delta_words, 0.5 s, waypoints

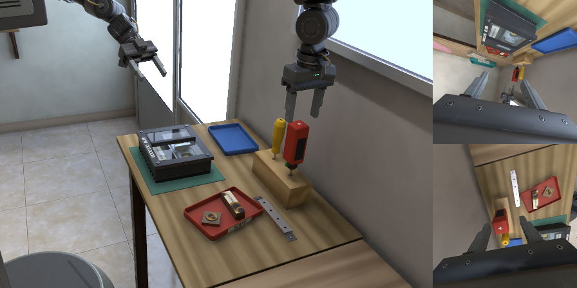R 225 393 829, 2 100 1, -91 2 -42, 62. L -170 438 1150, 55 47 -69, 78 0 62, 70. Base. Camera 658, 3 50 86, 100 -6 0

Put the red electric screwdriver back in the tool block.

R left 15 up 3 near 71 cw 1 open 18 L near 1 tipaway 0 B500500500
